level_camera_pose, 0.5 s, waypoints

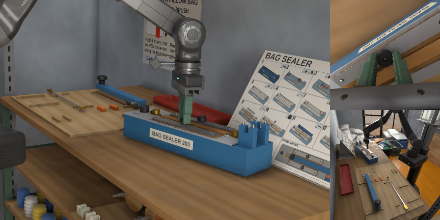R 66 359 1394, 0 100 0, -30 0 95, 23. Base. Camera 461, 1 24 97, 100 -4 0
R517590598500600500470500595023 B500500500

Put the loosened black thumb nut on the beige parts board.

R517589598499600500400499508000
